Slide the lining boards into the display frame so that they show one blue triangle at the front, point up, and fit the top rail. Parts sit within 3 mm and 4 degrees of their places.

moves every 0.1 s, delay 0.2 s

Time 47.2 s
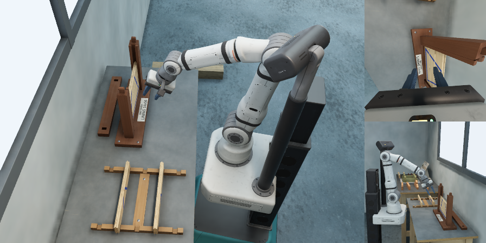C550 R469755496453587515412453501041e575667462

R495513433488496504500
R493514434488496501500
R489515434488496499500
R484517436489496496500
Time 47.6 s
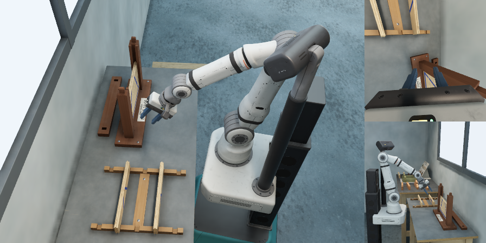C550 R467760468443582501418443504041e583668467

R479518438491497493500
R475520441494498488500
R473521443498498483500
R472523446501498479500
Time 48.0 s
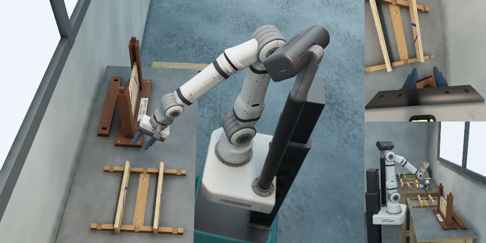C550 R460767442449585488414449508041e568666470

R473525448504499477500
R476528454506500477500
R482533464507500479500
R489538478506500484500
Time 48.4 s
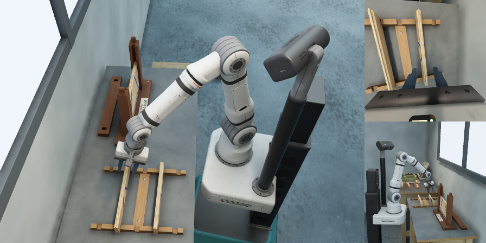C550 R449777419477597491403478506041e537668459

R496541491505500489500
R500538498503500493500
R501531500
R500524500
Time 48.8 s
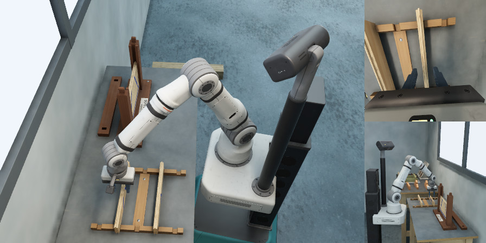C550 R445794411499600500400499505041e514678446

R500519500
R500513500
R500506500
hold
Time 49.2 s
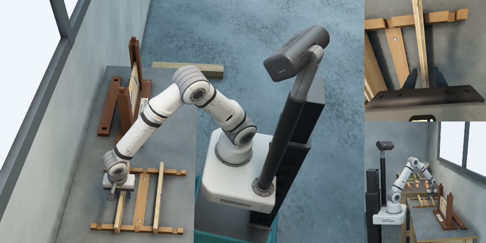C550 R445804411501600500400501505041e507683442

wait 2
R500499501500500500460
hold
R500500500
hold
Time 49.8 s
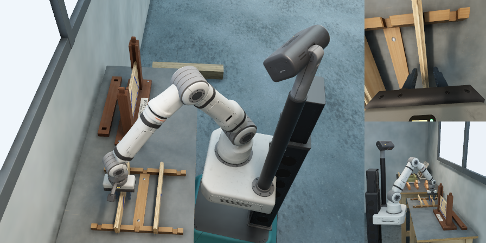C550 R445805411500600500400500505041e506683442

hold
hold
hold
hold
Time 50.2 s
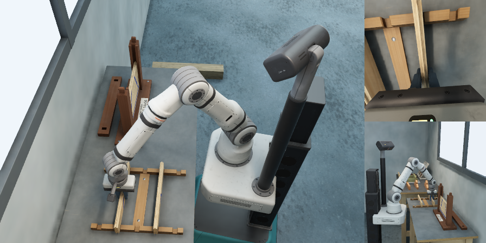C550 R445805411501600500400501505014e506683442

R500494500
R500485500
R501470500
R500455500
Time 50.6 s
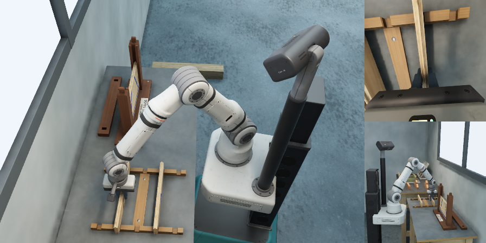C550 R445804411501600500400501505013e507683442

R500443502
R500437506
R500434511
R500434516
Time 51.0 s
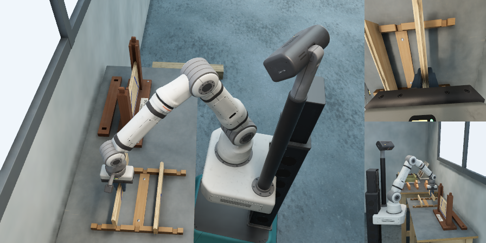C550 R445786411500600500400500505013e515677447

R500436519
R499437521
R499437523
R499438525
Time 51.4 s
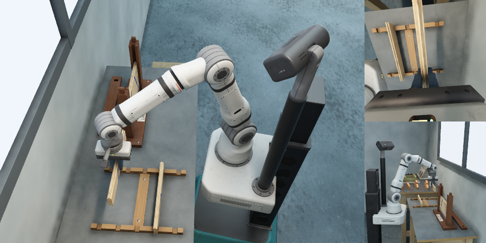C550 R445758418500600500400500505013e526671454

R500442532
R500449541
R500461551
R500477560
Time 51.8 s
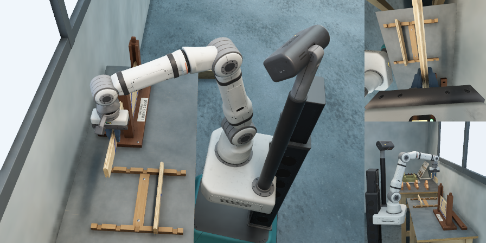C550 R445731429500600500400500505013e532669459

R500490565
R501497567
R501500568
R501501568
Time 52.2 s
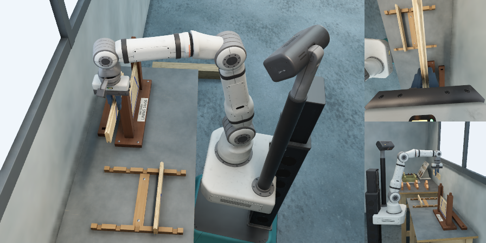C550 R445719458501600499400501505013e537667467

R501501568
R500501568
R500501568
R500502568
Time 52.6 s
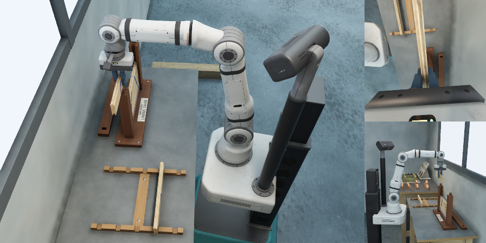C550 R445719483501600499400501505013e537667471

R501503565
R501506560
R500510547
R500513530
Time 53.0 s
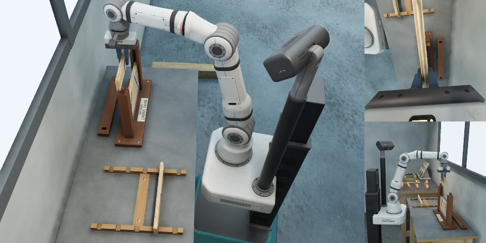C550 R445719512501600499400501505013e531669479

R500510516
R500505506
hold
hold
